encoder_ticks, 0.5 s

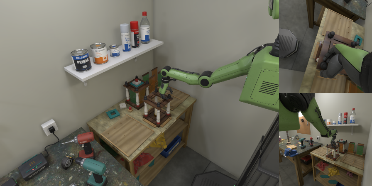R joints 47 -2 47 -92 -61, 598 -171 237, -27 -51 -82, 39 72 -58, 37, tips 15 21 124, 24 73 126, 6 73 125, -10 40 66. Torso joints 899. Base. Camera 141 854 1067, 48 -66 -58, -83 -56 -5
2579,2028,2578,1001,1357,37,15,21,124,24,73,126,6,73,125,-10,40,66,899,0,0,2048

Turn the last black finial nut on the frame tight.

2487,2015,2749,891,612,37,15,21,124,24,73,125,6,73,125,-10,40,65,899,0,0,2048
